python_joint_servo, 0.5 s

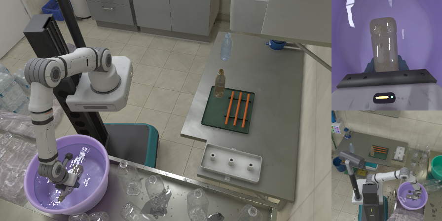R joints 99 51 101 0 35 0, -25 -514 744, 2 11 -99, 99 -16 0, 50. Torso joints 477. Camera 526 -988 1892, -10 62 -78, 99 7 -8
arm.servo_j([1.735, 0.883, 1.756, 0.001, 0.611, -0.008])
arm.gripper.move(0.050)
torso.move(0.477)

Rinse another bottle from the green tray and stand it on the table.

arm.servo_j([1.736, 0.596, 2.122, 0.062, 0.020, -0.067])
arm.gripper.move(0.046)
